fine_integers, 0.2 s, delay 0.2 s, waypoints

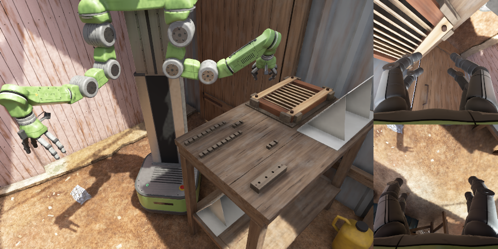R 543 -321 121, 0 0 -100, 15 99 0, 126, tips 18 -74 147, 18 74 147, -18 74 147, -18 -74 147. L -44 597 180, -47 5 -88, -9 -100 -1, 55, tips 19 36 147, 18 -35 147, -18 -35 147, -18 35 147. Base. Camera 1142 397 722, -79 -16 -59, -14 99 -7
54263,-32081,12138,-2376,-31302,45,12610,1842,-7387,14666,1842,7369,14672,-1842,7369,14672,-1842,-7369,14672,-4377,59737,17969,-30180,1321,7558,5529,1868,3593,14696,1842,-3536,14676,-1842,-3519,14662,-1842,3487,14693,0,0,0

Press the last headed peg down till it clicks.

done
